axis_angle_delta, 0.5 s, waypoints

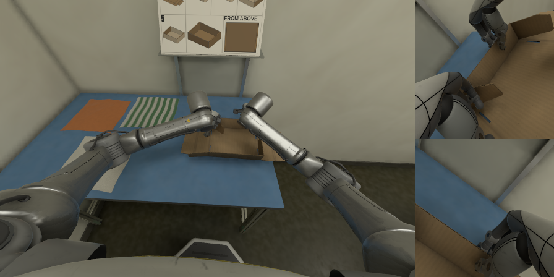R 736 -134 848, 4 0 -100, 100 0 4, 0, tips 17 41 134, 27 54 135, 6 55 136, -11 56 131. L 647 31 848, -13 6 -99, -90 42 14, 28, tips 15 -19 122, 17 -81 123, 7 -47 81, -11 -43 71. Base. Head 5 50. Camera 132 7 1414, 64 6 -77, 9 -100 0

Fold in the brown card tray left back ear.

right position: 0.0 0.0 -0.5; rotation: -0.36 0.53 0.77 0.4; thumb: 0.4 3.3 -1.6; index: -0.7 -1.7 -0.9; middle: -0.1 -1.1 -0.6; ring: 0.0 -0.7 -0.2
left position: 1.0 -1.9 -0.1; rotation: -0.17 -0.47 -0.86 0.1; thumb: 0.0 0.0 0.0; index: 0.0 -0.1 0.0; middle: 0.0 0.0 -0.1; ring: 0.0 0.0 0.0
base: 0.0 0.0 0.0
head: 0.2 -0.7
